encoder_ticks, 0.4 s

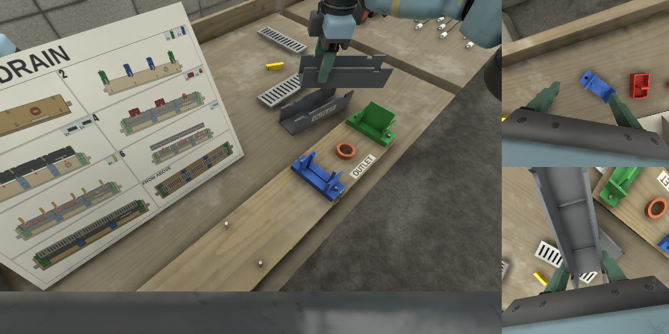R joints 133 11 -106 42 -72 89 -60, 684 -161 113, 0 0 -100, -100 1 0, 56. L joints 124 62 -85 79 84 -89 29, 594 476 106, 17 5 -98, 20 -98 -1, 91. Torso joints 347. Base. Head 0 56. Camera 205 0 416, 56 0 -83, 0 -100 0
3556,2171,842,2523,1226,3064,1361,56,3460,2750,1080,2951,3009,1038,2381,91,347,0,0,2048,2048,2686

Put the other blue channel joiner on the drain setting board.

3556,2170,841,2523,1225,3064,1361,46,3445,2756,1069,2992,3027,1109,2230,93,348,0,0,2048,2046,2685
